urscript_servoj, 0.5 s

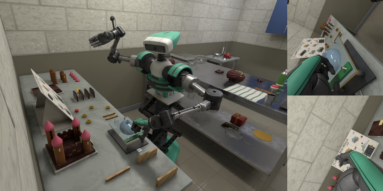R joints 95 55 -32 124 -119 83 -34, 495 -145 492, 62 78 -4, 73 -60 -33, 96, tips 15 -12 123, 21 106 124, 4 106 125, -13 107 122, -28 104 102. L joints 87 83 -81 90 136 -62 -100, 519 366 73, 39 -13 -91, -4 99 -16, 11, tips 17 -28 107, 18 -64 108, 6 -45 64, -10 -43 56, -22 -42 52. Torso joints 206. Base. Camera 920 924 658, -55 -71 -45, -81 58 7
servoj([1.6635, 0.9600, -0.5614, 2.1702, -2.0695, 1.4570, -0.5910]) # right
rq_move(0) # right
set_thumb([0.015, -0.012, 0.123]) # right
set_index([0.021, 0.106, 0.124]) # right
set_middle([0.004, 0.106, 0.125]) # right
set_ring([-0.013, 0.107, 0.122]) # right
set_little([-0.028, 0.104, 0.102]) # right
servoj([1.5193, 1.4490, -1.4121, 1.5738, 2.3717, -1.0897, -1.7471]) # left
rq_move(225) # left
set_thumb([0.017, -0.028, 0.107]) # left
set_index([0.018, -0.064, 0.108]) # left
set_middle([0.006, -0.045, 0.064]) # left
set_ring([-0.010, -0.043, 0.056]) # left
set_little([-0.022, -0.042, 0.052]) # left
set_torso([0.206])
set_base([0.000, 0.000, 0.0000])

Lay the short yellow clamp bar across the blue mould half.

servoj([1.5832, 1.4510, -1.3367, 1.5760, 2.3333, -1.1860, -1.6388]) # left
rq_move(211) # left
set_thumb([0.017, -0.025, 0.107]) # left
set_index([0.017, -0.069, 0.108]) # left
set_middle([0.006, -0.044, 0.073]) # left
set_ring([-0.010, -0.040, 0.062]) # left
set_little([-0.021, -0.040, 0.056]) # left
set_base([0.000, 0.000, -0.0002])
